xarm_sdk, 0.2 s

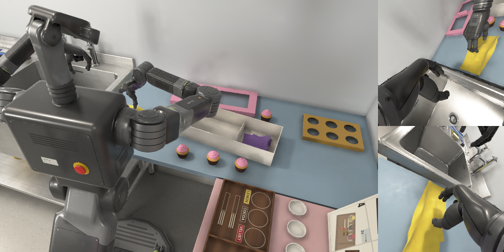R 433 57 74, 0 0 -100, 32 95 0, 57, tips 15 11 124, 24 83 125, 6 83 125, -10 40 66, -21 39 59. L 461 290 205, 0 -1 -100, -77 64 0, 50, tips 15 -15 125, 24 -79 126, 7 -80 125, -9 -40 66, -21 -39 60. Base. Camera -508 -469 857, 73 18 -66, 25 -97 1
right.set_servo_cartesian([433.3, 56.8, 73.8, -179.9, -0.2, 161.3])
right.set_gripper_position(509)
right.move_thumb(14.7, 10.6, 124.2)
right.move_index(23.6, 83.0, 125.4)
right.move_middle(6.2, 83.2, 125.4)
right.move_ring(-9.7, 40.4, 66.0)
right.move_little(-21.3, 39.5, 59.3)
left.set_servo_cartesian([461.2, 289.8, 204.7, -179.8, -0.3, -130.0])
left.set_gripper_position(442)
left.move_thumb(14.8, -14.5, 124.5)
left.move_index(23.8, -79.4, 125.7)
left.move_middle(6.5, -79.6, 125.4)
left.move_ring(-9.5, -40.2, 66.0)
left.move_little(-20.9, -38.7, 59.9)
base.move(0.0, 0.0, 0.0)

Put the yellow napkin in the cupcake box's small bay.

right.set_servo_cartesian([442.5, 67.1, 75.0, -180.3, 0.0, 171.5])
right.set_gripper_position(507)
right.move_thumb(14.8, 11.2, 124.2)
right.move_index(23.6, 82.4, 125.4)
right.move_middle(6.1, 82.5, 125.4)
right.move_ring(-9.8, 40.4, 66.1)
right.move_little(-20.6, 39.5, 59.7)
left.set_servo_cartesian([461.6, 289.9, 205.0, -179.9, -0.2, -129.8])
left.set_gripper_position(440)
left.move_thumb(15.0, -14.8, 124.5)
left.move_index(23.8, -79.5, 125.7)
left.move_middle(6.5, -79.6, 125.3)
left.move_ring(-9.6, -40.5, 65.4)
left.move_little(-20.6, -38.6, 59.9)
base.move(0.1, -0.1, 0.0)
